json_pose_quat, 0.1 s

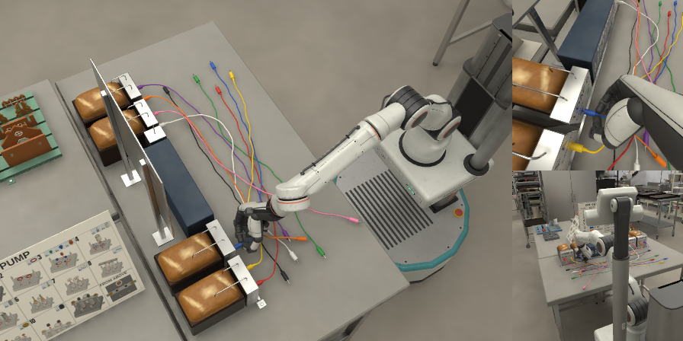R 842 50 42, 46 36 -81, -5 -90 -43, 0, tips 24 52 155, 26 81 157, 9 62 105, -14 57 93, -30 56 85. Base. Camera 1184 589 1583, -29 -42 -86, -86 51 4
{"arm": {"position": [0.842, 0.050, 0.042], "rotation": [0.211, -0.949, 0.078, -0.223], "gripper": 0.000, "thumb": [0.024, 0.052, 0.155], "index": [0.026, 0.081, 0.157], "middle": [0.009, 0.062, 0.105], "ring": [-0.014, 0.057, 0.093], "little": [-0.030, 0.056, 0.085]}, "base": [0.000, 0.000, 0.000]}

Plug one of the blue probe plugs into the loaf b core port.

{"arm": {"thumb": [0.024, 0.056, 0.155], "index": [0.027, 0.075, 0.157], "middle": [0.009, 0.062, 0.106], "ring": [-0.015, 0.057, 0.093]}}
